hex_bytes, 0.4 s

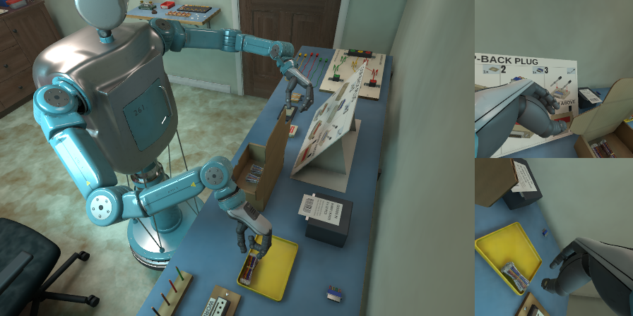R -6 663 334, -16 92 -37, 91 -1 -40, 14, tips 15 27 124, 16 67 125, 6 44 74. L 165 584 822, -31 64 -70, -92 0 40, 26, tips 15 -26 125, 21 -67 125, 4 -67 125. Base. Camera 783, -4 71 71, 100 6 0

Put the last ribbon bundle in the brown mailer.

93D7ABACE800800800DA8800800800800800800800800800800800800800800800BB5800800800800800800800800800800800800
